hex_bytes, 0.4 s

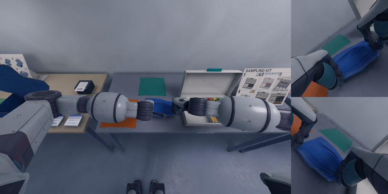R 217 624 387, 0 100 1, -19 -1 98, 0, tips 20 48 154, 32 61 155, 6 60 154. L 26 616 360, 1 100 0, -8 0 -100, 0, tips 19 -50 153, 30 -58 153, 5 -60 154. Base. Head 0 50. Camera 672, 0 77 64, 100 0 0

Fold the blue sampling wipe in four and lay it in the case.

7FC7FE7BE800800800FFF800800800800800800800800800800800800800800800FFF800800800800800800800800800800800800800800
